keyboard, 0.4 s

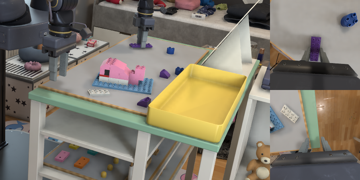R -171 470 1245, 1 100 0, -40 0 -92, 42. L 89 519 1855, 0 100 0, 39 0 -92, 31. Base. Camera 545, 4 37 93, 99 -12 0

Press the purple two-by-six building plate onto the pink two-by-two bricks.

L> a2 r58 s50 k1 e13 x10
